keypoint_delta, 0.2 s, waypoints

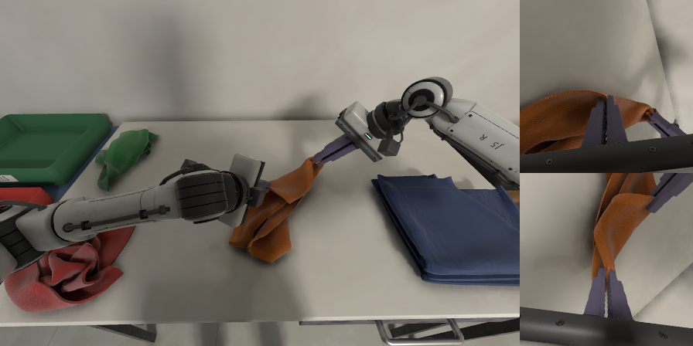R 162 379 420, -48 82 30, -74 -56 36, 5. L 11 401 342, 35 68 64, 32 -73 60, 3. Base. Head 0 46. Camera 1285, 0 72 70, 100 0 0

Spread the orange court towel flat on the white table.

R485449493527509503512510494 L475447519524493490517501488 B500500500
